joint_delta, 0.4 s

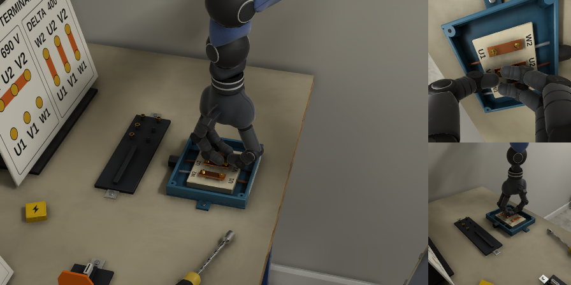R joints 111 38 -118 120 -71 6 162, 654 -196 834, 0 -4 -100, 99 11 -1, 0, tips 0 -12 159, 15 11 161, -15 8 159. Torso joints 592. Base. Camera -25 680 1718, 50 -62 -60, -77 -64 2

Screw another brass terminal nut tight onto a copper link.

R520495476506527493084507t500496499i500503499m500504500 B500500500
